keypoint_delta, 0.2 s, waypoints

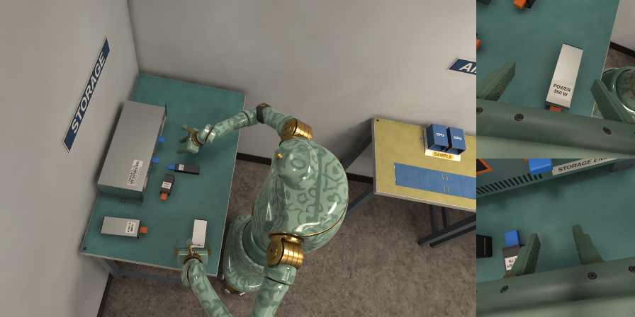R -70 1586 845, -61 79 9, 13 -1 99, 48. L 8 1510 369, -5 70 71, 100 3 4, 110. Base. Camera 1654, 11 89 45, 99 -13 0

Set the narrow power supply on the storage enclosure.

R500500500 L518514495522508474522515501 B500500500
